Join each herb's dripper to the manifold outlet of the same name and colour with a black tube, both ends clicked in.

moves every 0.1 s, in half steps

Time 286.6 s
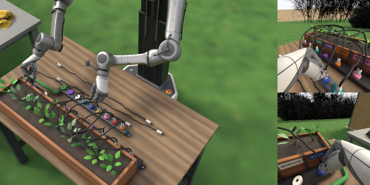C551 R355816527512585448402500478000t517539636i518556636m507548571r489546563e390757646 L442816492451585480462500592000t517459635i518443636m507452572r489454564e543756528

R502494503t503527490i504476489 Lt502478492i503521491m500500498
Rt503527490m500500498r500501498 Lt503477492i504522491r500500499
Rt503527490i504475489 Lt503476491i504523490
Rt503528489i504473488 Lt503475490i504524489
Rt503528489 Lt503474490i504525489
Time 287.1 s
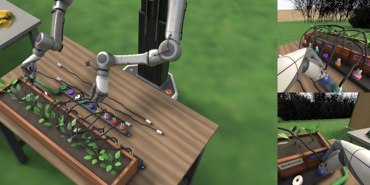C551 R355816527512585448403500478000t517540636i518557636m507548568r489547561e390757646 L442816492451585479461500592000t517459635i518443636m507452570r489455563e543756528

Rt503527490i504475489 Lt503473489i504526488
Rt503527490 Lt504472488i505527487m500500501
Rt503527490 Lt504471488i505528487
Rt503527490 Lt503471488r500500501
Rt502520493i503483493m500500502r500499502 L504494502t502478491i503521491m500500502r500501502
Rt500505497i500499498m500500506r500497506 Lt500495496i500503497m500501506r500501505
Rt499493498i497511499m500500506r500499507 Lt499508499i498489499m500501508r500502507
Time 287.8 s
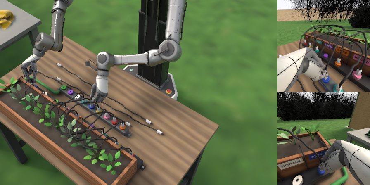C551 R355816527512585448403500478000t517541635i521559637m507548571r489545563e390757646 L442816492451585480462500592000t517459635i519443636m507453574r489456565e543756528

Rt498489499i495512499m500500507r500499506 Lt498511499i497486499m500500506r500501506
R502490506t499489499i497512499r500499505 L507490502t499510500i498486500
R501488512t499495500i499505500 L511490505t499505500i499494500m500500501
R497472520t500499500m500500502e480486517 L519472509t500501500
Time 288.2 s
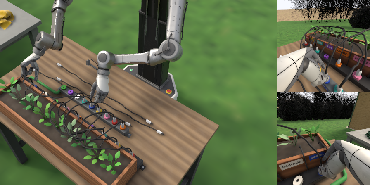C551 R355814528512585448403500478013t515530634i516571635m507548578r489544571e389757647 L443814492451585479462500592013t515470634i516429635m507453580r489457571e544756528

R494452532t500501501r500500501e469478532 L529452513t500499500e527482483
R491428546e460468547 L543428518e541472478
R491412556t500501500i500499500m500499501e455462557 L551412522e548470477
R491404559m500499501e454456559 L555406524499502498500e550468476
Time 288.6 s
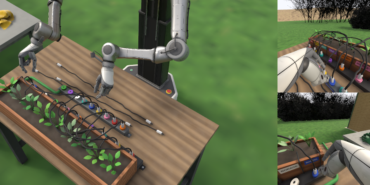C551 R353801536511585448402499478012t515531635i516571635m507548579r489544571e381751657 L451801495451585479461500592012t515469634i516429635m507453580r489457571e553751524

R492406557503498500500t500502500e457452553 L555412522499502496500e545466477
R502420553511496505500t500503499i500498499e462450540 L550438511499506488500
R514436547518492511500t501510497i501490497m500500498r500500498 L544470500499510478500t501491498i501508498m500500499r500500499
R527454540525490514500t500501500i500501500m500500501r500499500 L540498491498514470500t500499500i500499500m500501500r501500500
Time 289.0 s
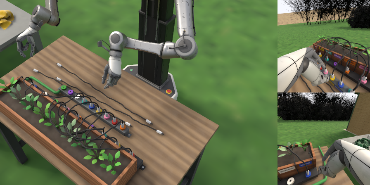C551 R353784548509588453403497476005t516535633i517567634m507547579r489544571e374741667 L461788498457588480466504594009t516467634i517431634m507453580r489456571e561744519

R533462538529488516500t500506499i501495499m500500499r500500499 L538514487497516465500t500500501i500500501m500500501r500500501
R537470537531488519500t501514496i502487496m500500497r500500497 L535522484496516464500t500489497i501510498m500500499r500500499
R540474538531488519500t502520493i503480493 L535522484496516464500t500501501i500498501m500499500r499500500
R542482541533488518500t498491502i498508502m500500502r500500502e487468485 L537522486496516464500t499500500i500499500e497472485
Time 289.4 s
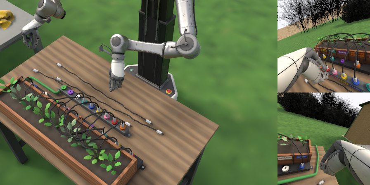C551 R360778556500596473406490467000t518545631i518557632m507547576r489543568e370734667 L470793495479596482479514597000t517461633i517437634m507453580r489456571e562739517

R542486541533488518500m500500502e488470484 L535522487497516465500t499507502i499495502m500500501r500500501
R543488543533488518500i498510503m500500502e491478481 L537522486497516465500
R545490541531488519500m500500501e495484476 L535524487496518464500
R541496537531488519500 L535522487496518464500t500501500
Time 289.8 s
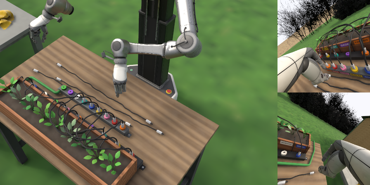C551 R368776566488599494411486457008t516533634i516568635m507547579r489543571e368730665 L478798491501598480496520598009t516467635i517432636m507453581r489456572e562734514

R538506532533488518500 L535522487496516464500
R533522521533488518500 L535524487497516465500
R528538512531488519500 L535526487497516465500
R525552507531488519500 L535526487496516464500
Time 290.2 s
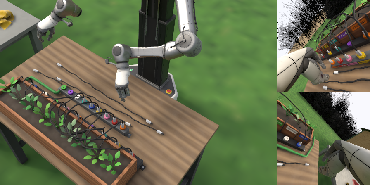C551 R374780571474596514417486446009t516533634i516568635m507547580r489543571e369730658 L486803488524594476513522597009t516467634i517432636m507453580r489456572e561732513

R522556504531488519500 L533526488496516464500e484492495
R521560505531488519500 L535526490497518465500e484492495
R521560505530488518500 L536526489497518465500e488494497
R521560505529490519500 L536526489496516464500e484500499
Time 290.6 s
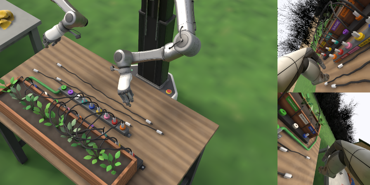C551 R377792572460586532424488436009t516533634i516568635m507547580r489543571e374735649 L494809485544584469530519593009t516467634i517432636m507453580r489456572e558731512

R520560503529490519500 L536526489496516464500e484502499
R521562505530488518500 L536528489497516465500e486504501
R521560505530488518500 L536528489497516465500e487506502
R521560505529488519500 L536528489497516465500e487506502
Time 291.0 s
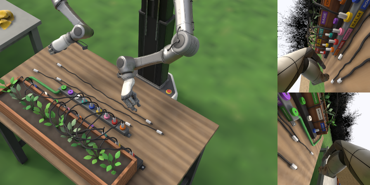C551 R381805573446571546431493428009t516533634i516568635m507547580r489543571e380741639 L502814481560569460545512589009t516467634i517432636m507453580r489456572e556731512

R519560506529488519500 L537528490496518464500e485510503
R519560506529488519500 L537528490495518466500e485508503
R518558507527490517500 L537526490496516468500
R515548507522492514500 L529520492497512472500
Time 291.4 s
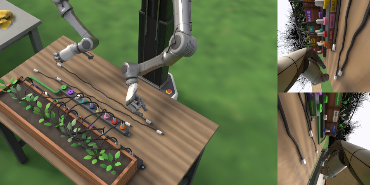C551 R384817575433552554437500422009t516533634i516568635m507547580r489543571e389747631 L510820478570552450557501582009t516467634i517432636m507453580r489456572e554733513

R511534505516494508500 L521514495497508480500
R505516504508496504500 L510506500499504491500
hold
L500498503500500500500
